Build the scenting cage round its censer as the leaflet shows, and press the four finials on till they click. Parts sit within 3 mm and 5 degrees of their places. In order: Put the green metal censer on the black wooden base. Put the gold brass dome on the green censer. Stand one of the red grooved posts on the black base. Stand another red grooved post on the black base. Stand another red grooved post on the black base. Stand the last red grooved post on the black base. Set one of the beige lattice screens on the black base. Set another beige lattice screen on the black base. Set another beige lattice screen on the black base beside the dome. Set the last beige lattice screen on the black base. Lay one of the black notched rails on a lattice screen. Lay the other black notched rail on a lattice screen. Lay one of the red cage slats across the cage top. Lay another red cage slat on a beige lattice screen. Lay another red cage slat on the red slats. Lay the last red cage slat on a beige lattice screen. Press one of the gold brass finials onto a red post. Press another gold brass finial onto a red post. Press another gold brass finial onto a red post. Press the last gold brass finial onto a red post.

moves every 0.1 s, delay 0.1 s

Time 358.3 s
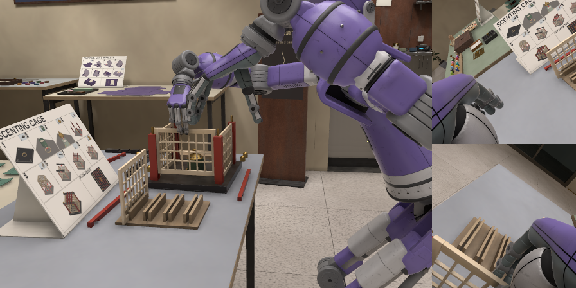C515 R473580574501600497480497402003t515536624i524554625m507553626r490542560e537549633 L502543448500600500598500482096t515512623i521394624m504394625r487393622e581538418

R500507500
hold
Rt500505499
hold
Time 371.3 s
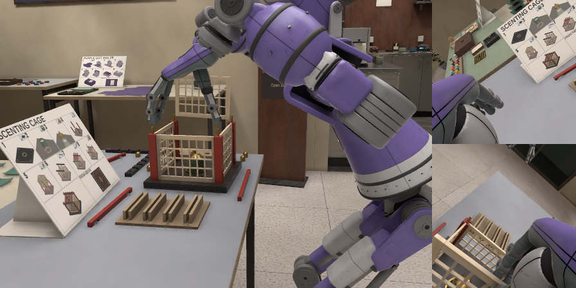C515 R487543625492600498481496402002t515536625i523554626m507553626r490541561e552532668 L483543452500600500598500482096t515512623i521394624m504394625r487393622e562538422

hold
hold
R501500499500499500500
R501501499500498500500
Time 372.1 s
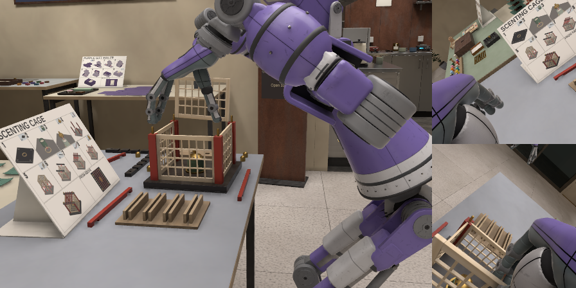C515 R487544624492600498482496402002t515536625i523554626m507552625r490541561e552532668 L483543452500600500598500482096t515512623i521394624m504394625r487393622e562538422

R502505500
R503502499e505498502
R503500499
hold
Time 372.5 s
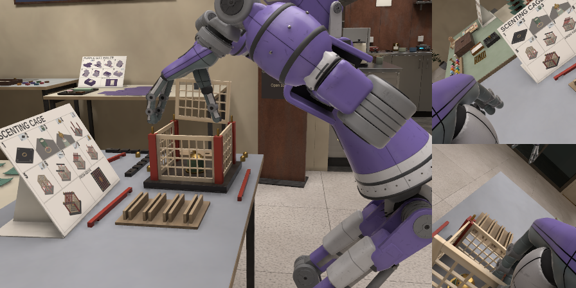C515 R488545624492600498482496402002t515536625i523554626m507552625r490541561e554532668 L483543452500600500598500482096t515512623i521394624m504394625r487393622e562538422

hold
hold
R499500501500500498500
R499502501500500497500
R499505500500500497500
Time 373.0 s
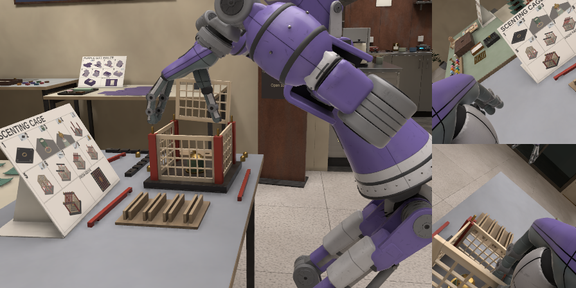C515 R488545624494600498482496402002t515536625i523554626m507552625r490541561e553532668 L483543452500600500598500482096t515512623i521394624m504394625r487393622e562538422

R500508500
hold
hold
R500500500
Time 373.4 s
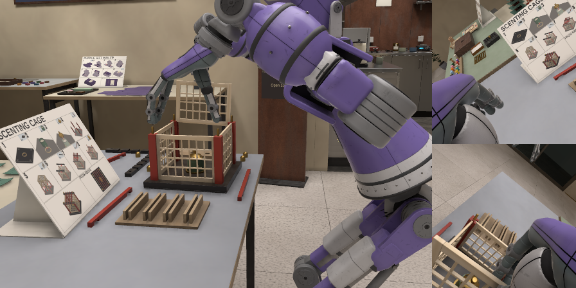C515 R488547624496600497482497402002t515536625i523554626m507552625r490541561e553533668 L483543452500600500598500482096t515512623i521394624m504394625r487393622e562538422

hold
hold
R497502500500500498500
R495504501500500497500
R494508501500500496500
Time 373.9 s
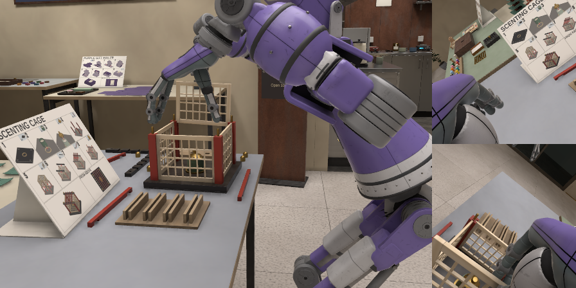C515 R487549624499600497482497402002t515536625i523554626m507552625r490541561e551533667 L483543452500600500598500482096t515512623i521394624m504394625r487393622e562538422

R495512501500500496500
R497521500
R499530500
R500535500
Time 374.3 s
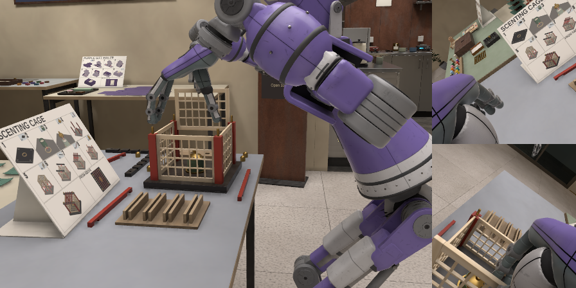C515 R486558625502600497482498402002t515536625i523554626m507552625r490541561e551536667 L483543452500600500598500482096t515512623i521394624m504394625r487393622e562538422

R500537500m499497498
R500537500e508510503
R500537500e509510503
R500535500e507509502
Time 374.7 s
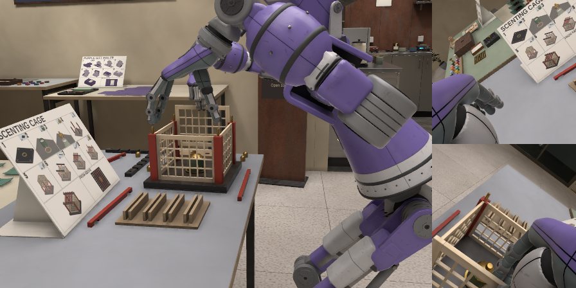C515 R486572624502600497482498402002t514536624i523554626m506553625r490541561e554541668 L483544452500600500598500482096t515512623i521394624m504394625r487393622e562538422

R500531500
R500523500
R500516500
R500508500
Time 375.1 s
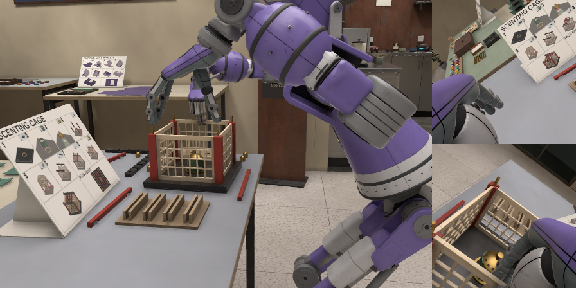C515 R486582624502600497482498402002t514536624i523554626m506553625r490541561e556544668 L483543452500600500598500482096t515512623i521394624m504394625r487393622e562538422

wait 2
Rt500503500i500499500m500498500
R500500500t501500500i500499500m500499500
Rt500499500i500501500m500501500
Rt500499500i500502500m500502500
Rt500498500i500503500m500503500
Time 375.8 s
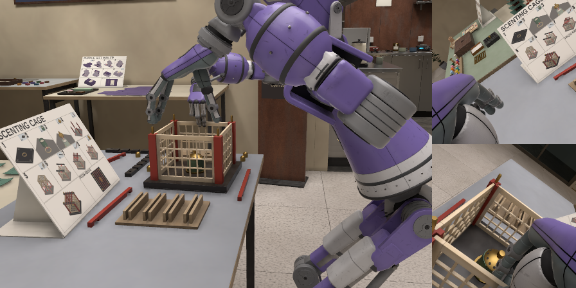C515 R486582625502600497482498402005t514534625i524555626m507554625r490541561e556544668 L483544452500600500598500482096t515512623i521394624m504394625r487393622e562538422

Rt500497500i500503500m500503500
Rt500492500i500510500m500510500r500499502
Ri500510500m500510500r500499503
Rt500497500m500508500r500499504
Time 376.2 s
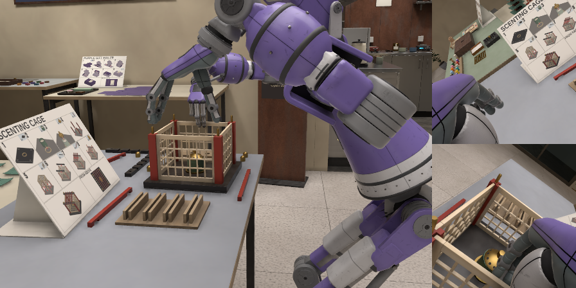C515 R486583624502600497482498402023t514527625i524565626m507564625r490540563e556544668 L483543452500600500598500482096t515512623i521394624m504394625r487393622e562538422

hold
hold
hold
Rr500500501
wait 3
R500496500
R500488500
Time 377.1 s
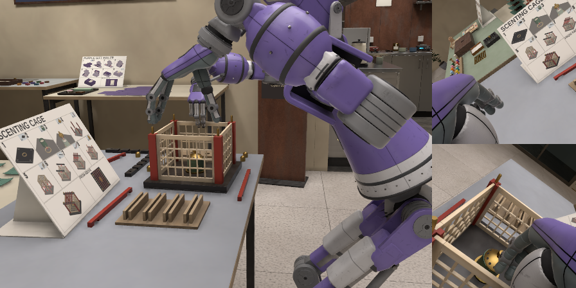C515 R486582625502600497482498402024t514527625i524567626m507566625r490540566e556544668 L483543452500600500598500482096t515512623i521394624m504394625r487393622e562538422

R500479500
R500472500501500501500
R501470500
R500467499501500501500
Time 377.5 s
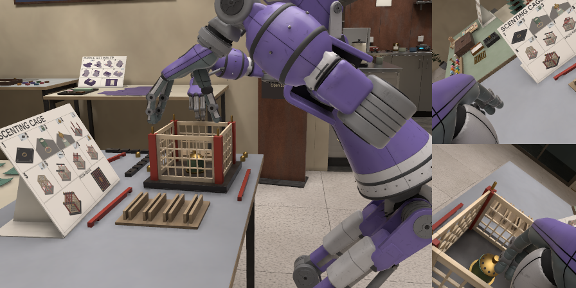C515 R486573625501600498482498402024t514527625i524567626m507566625r490540566e555541668 L483543452500600500598500482096t515512623i521394624m504394625r487393622e562538422

R500470500501500500500
R500476500501500500500e496490499
R500484500501500500500e496491499
hold
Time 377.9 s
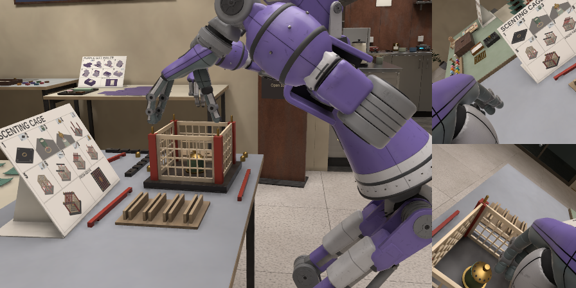C515 R486562625500600500482500402024t514527625i524567626m507566625r490540566e553537668 L483544452500600500598500482096t515512623i521394624m504394625r487393622e562538422

hold
hold
hold
hold
B502498506
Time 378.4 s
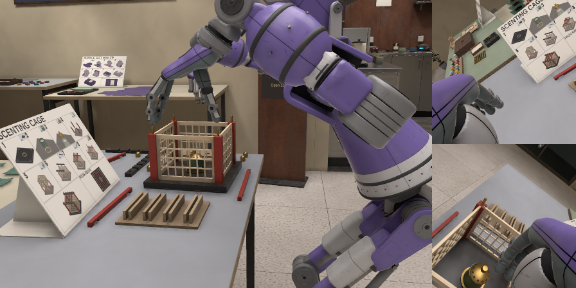C515 R486561625500600500482500402024t514527625i524567626m507566625r490540566e552537668 L483543452500600500598500483096t515512623i521394624m504394625r487393622e562538422

B505495516
B509492528
B514488540
B518485550
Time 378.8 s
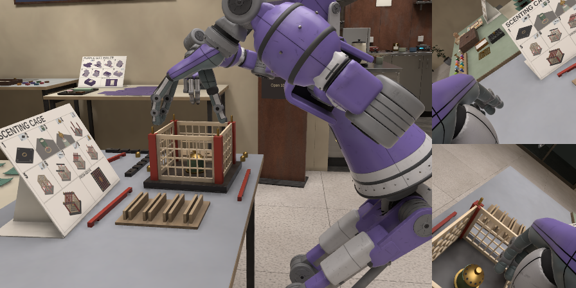C515 R478561620500600500489500401024t514527625i524567626m507566625r490540566e541537668 L487543448500600500599500489096t515512623i521394624m504394625r487393622e568538424

B521483560
B523481567
B526479575
B528478579
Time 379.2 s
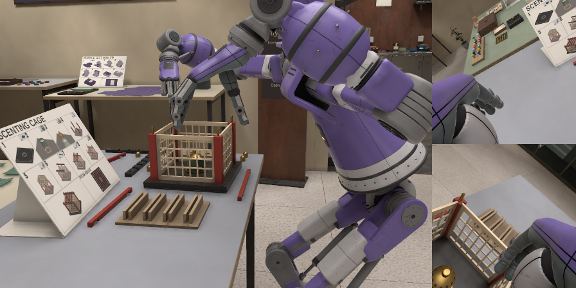C515 R457561606500600500508500400024t514527625i524567626m507566625r490540566e511537665 L499543439500600500600500508096t515512623i521394624m504394625r487393622e583538430

B529477582
B530477583
B530477584
B529478581
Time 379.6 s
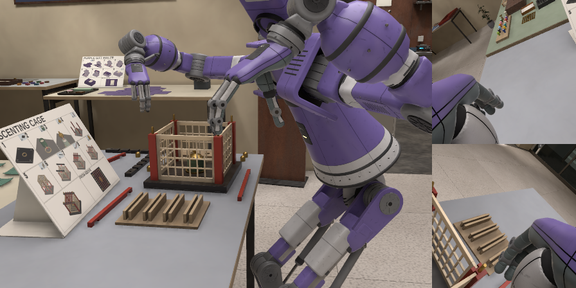C515 R436561584500600500531500405024t514527625i524567626m507566625r490540566e474537654 L515543431500600500595500531096t515512623i521394624m504394625r487393622e599538442

B527478578
B524480570
B522482563
B519485554
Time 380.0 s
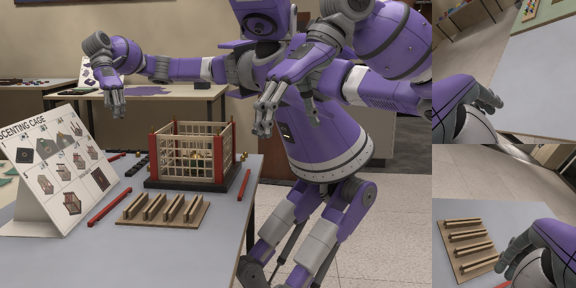C515 R421561558500600500551500414024t514527625i524567626m507566625r490540566e445537637 L532543427500600500586500552096t515512623i521394624m504394625r487393622e611538455

B515488544
B511491533
B507494521
B503497510
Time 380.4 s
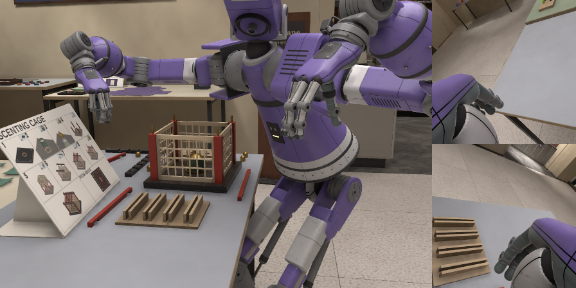C515 R417561547500600500559500419024t514527625i524567626m507566625r490540566e432537626 L539543426500600500581500559096t515512623i521394624m504394625r487393622e615538462

hold
hold
hold
hold
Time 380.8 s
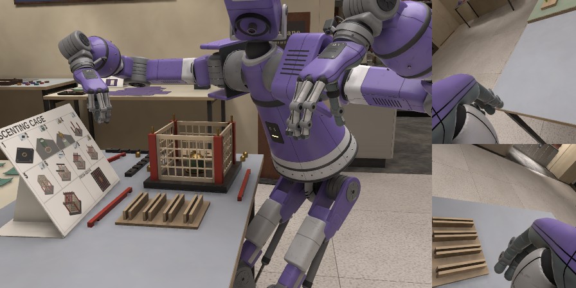C515 R417561547500600500559500419024t514527625i524567626m507566625r490540566e432537626 L539543426500600500581500559096t515512623i521394624m504394625r487393622e616538462

hold
R501504509500498500500t501496500i500503500m500503500
R502508519500496500500t501494500i500506500m500506500
R503513532500493500500
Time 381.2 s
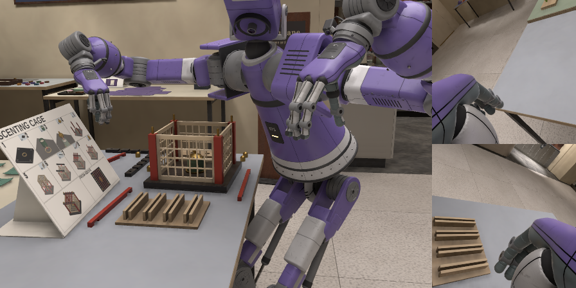C515 R417563551500600500561500420030t515524625i524570626m507569625r490540566e433538628 L539544426500600500581500559096t515512623i521394624m504394625r487393622e616538462

R503517540500490500500
R504520547500488500500
R504521548500488500500
R504521549500488500500
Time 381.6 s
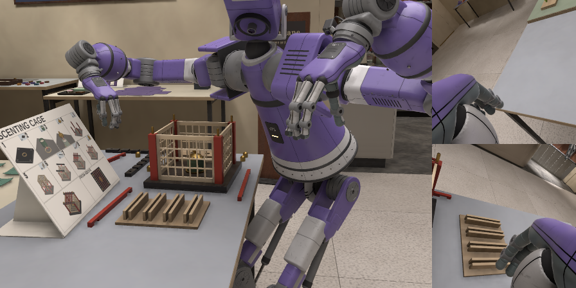C515 R419572571500600499574500432036t515521625i524573626m507572625r490540566e440538641 L539543426500600500581500559096t515512623i521394624m504394625r487393622e616538462

R504521549501488499500
R504521549501489499500
R504522550501488500500
R504521549500488500500
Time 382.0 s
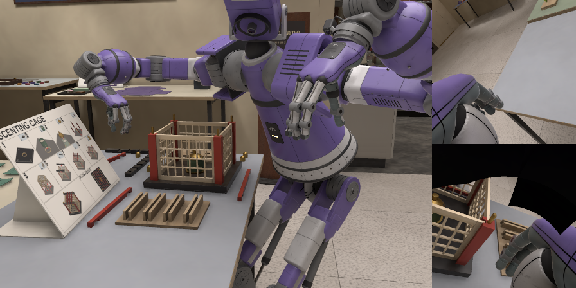C515 R421579589500600500582500443036t515521625i524573626m507572625r490540566e449536652 L539543426500600500581500559096t515512623i521394624m504394625r487393622e616538462

R505522550500488500500
R504521550501488500500
R504521550501488500500
R504521550501488500500
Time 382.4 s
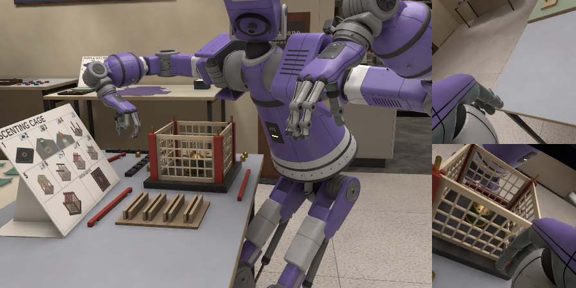C515 R424589612500600500592500460036t515521625i524573626m507572625r490540566e457532659 L539543426500600500581500559096t515512623i521394624m504394625r487393622e616538462

R504522549500488500500
R504523549500488500500e512495509
R504524546501489500500e510498507
R503530538501491500500
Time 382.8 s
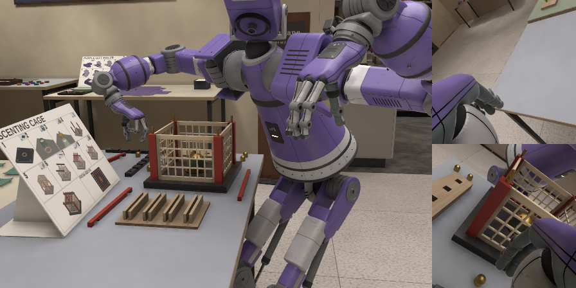C515 R426597629500600500596500474036t515521625i524573626m507572625r490540566e462529662 L539543426500600500581500559096t515512623i521394624m504394625r487393622e616538463

R503535527501493500500
R501532514
R500524505
R500513501500500501500
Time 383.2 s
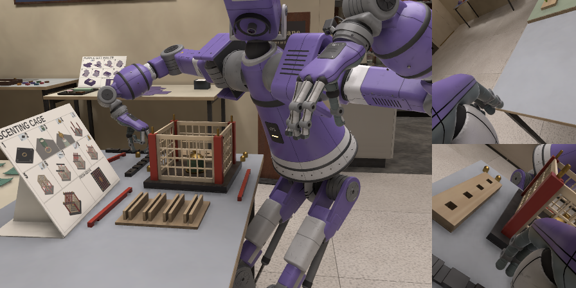C515 R427610636501600500598499480036t515521625i524573626m507572625r490540566e461530662 L539543426500600500581500559096t515512623i521394624m504394625r487393622e616538462

hold
hold
hold
R499509500
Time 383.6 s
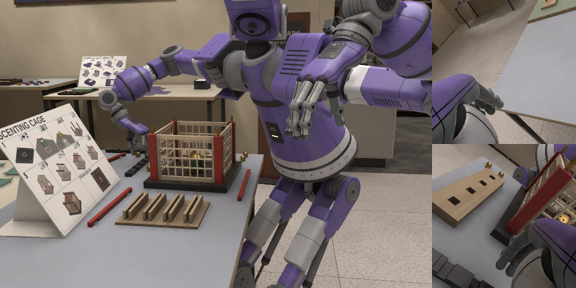C515 R427611637500600500598500480036t515521625i524573626m507572625r490540566e461530662 L539543426500600500581500559096t515512623i521394624m504394625r487393622e616538462

R500518500
R500523500
R500520500t500506500i500495500m500497500
R500514499t500508500i500493500m500495500
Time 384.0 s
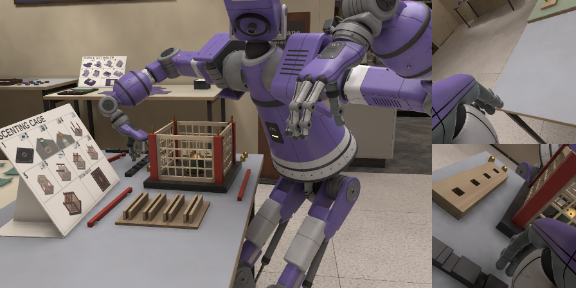C515 R427620637500600500598500480031t515524625i524570626m507571626r490540566e458533660 L539543426500600500581500559096t515512623i521394624m504394625r487393622e616538462

R500507499t500508500i500493500m500495500
R500502500t500507500i500493500m500494500
Rt500506500i500493500m500494500
Rt500501499i500498499m500497500
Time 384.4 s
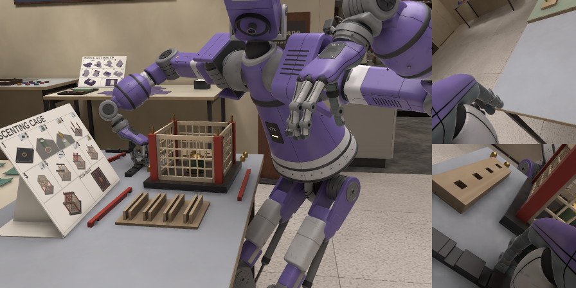C515 R427621636500600500598500480021t515529626i524565627m507565626r490540566e458534660 L539543426500600500581500559096t515512623i521394624m504394625r487393622e616538462

Rt500507498i499496498m500498499r500500499
Rt500508497r500500497
Rt500508498
Rr500500497
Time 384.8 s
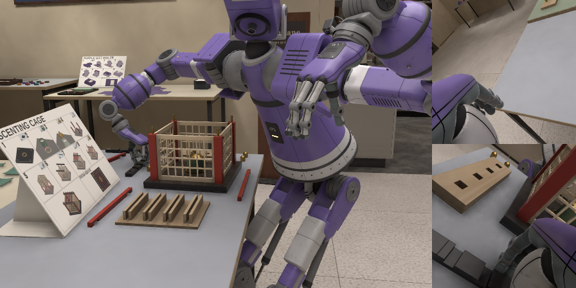C515 R427621637500600500598500480020t515530625i524565626m507565626r490540564e458534660 L539543426500600500581500559096t515512623i521394624m504394625r487393622e616538462

Rr500501498
R500498500
R500489500
R500478500
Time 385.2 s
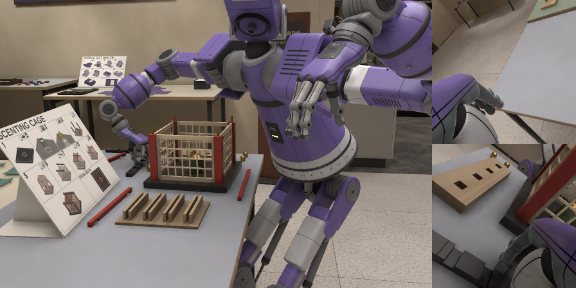C515 R427618637500600500598500480020t515530625i524565626m507566626r490541562e458533660 L539543426500600500581500559096t515512623i521394624m504394625r487393622e616538462

R500464500t502506499r500500499
R500454500
R500447500
R500446499
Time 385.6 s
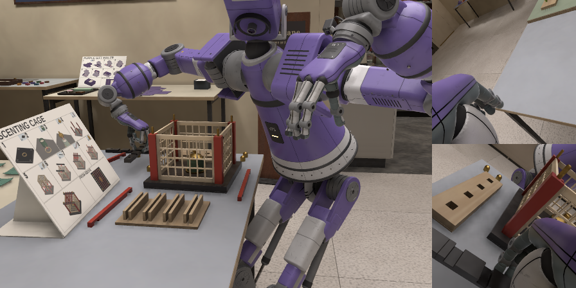C515 R427602636500600500598501480021t515529625i524565626m507566626r490541561e464528663 L539543426500600500581500559096t515512623i521394624m504394625r487393622e616538462

R500447495500502499500e511494506
R501449489500506499500e507498504
R502453480500511499500
R502458472500515500500
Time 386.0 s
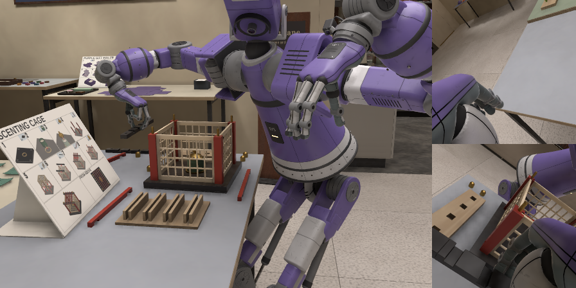C515 R427579631500600500595500470021t515529625i524565626m507565626r490541561e467526665 L539543426500600500581500559096t515512623i521394624m504394625r487393622e616538462

R502469465500518500500
R502478462500520499500
R503486461499521499500
R503491461499521500500
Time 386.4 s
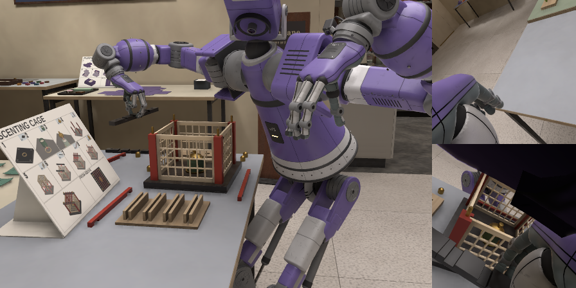C515 R428571618500600501585500448021t515529625i524565626m507565626r490541561e466526664 L539544426500600500581500559096t515512623i521394624m504394625r487393622e616538462

R503495462499520500500
R503496461499521500500
R502497461499521500500
R502497462499520500500
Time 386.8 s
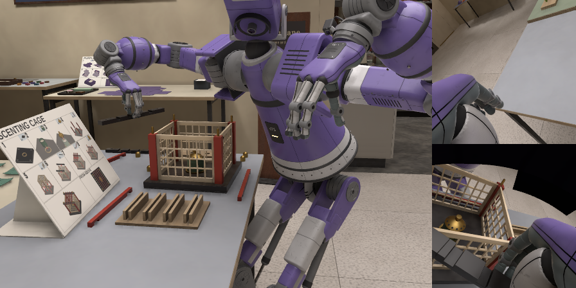C515 R429569602500600501566501425021t516529625i524565626m507565626r490541561e465526664 L539543426500600500581500559096t515512623i521394624m504394625r487393622e616538462

R503498462499520500500
R503498462499521500500
R503498461499521500500
R502498461499520500500
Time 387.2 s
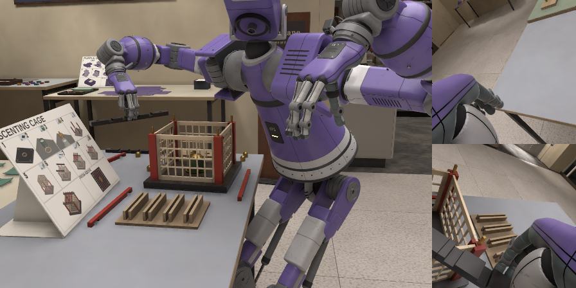C515 R429568586500600501543500410021t516529625i524565626m507565626r490541561e462527662 L539543426500600500581500559096t515512623i521394624m504394625r487393622e616538462

R502497462499520500500
R502497462499520501500
R503498462499521501500
R503498461499521500500
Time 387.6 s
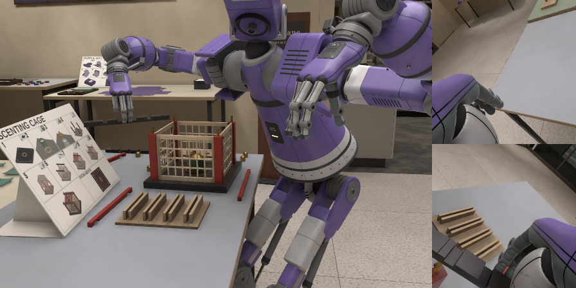C515 R430567571500600501515501401021t516529625i524565626m507565626r490541561e457530658 L539543426500600500581500559096t515512623i521394624m504394625r487393622e616538462

R503497462499520500500
R503497461500520500500
R503497461500521501500e474514473
R502497461500521501500
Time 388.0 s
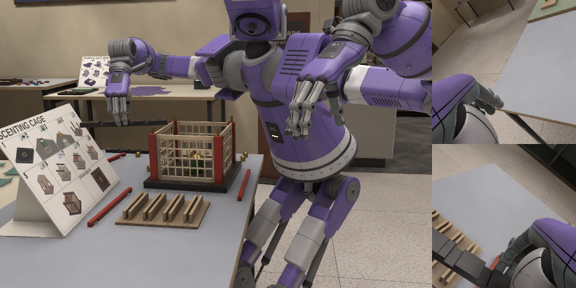C515 R431566553500600501483501401021t516529625i524565626m507565626r490541561e446536649 L539543426500600500581500559096t515512623i521394624m504394625r487393622e616538462

R502497462499521500500
R503497461499521500500
R503497462499520500500
R503496462500520501500
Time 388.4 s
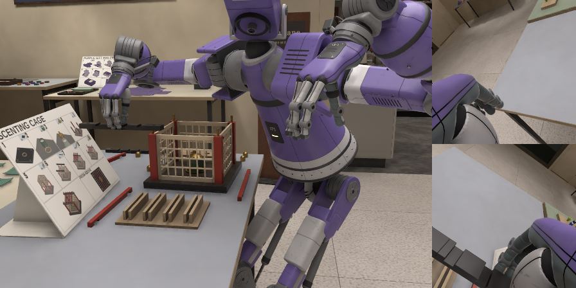C515 R431564540500600500459500409021t516529625i524565626m507565626r490541561e435541633 L539543426500600500581500559096t515512623i521394624m504394625r487393622e616538463

R503497461500521500500
R503497461500521500500e483500446
R503498462500520500500
R503497463500520501500
